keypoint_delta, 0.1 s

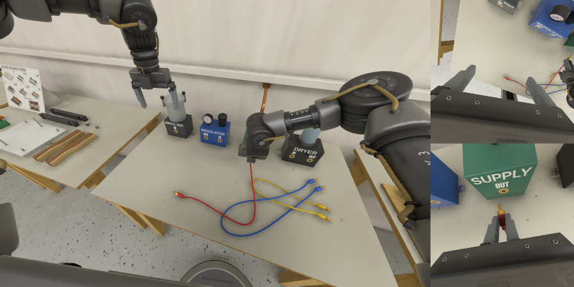R 166 520 456, 13 83 54, 97 0 -22, 15. L -201 262 470, 0 100 0, 99 0 -11, 110. Base. Camera 1431, 0 70 72, 100 0 0

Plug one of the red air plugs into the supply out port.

R507505513524499496495499500 L500500500 B500500500
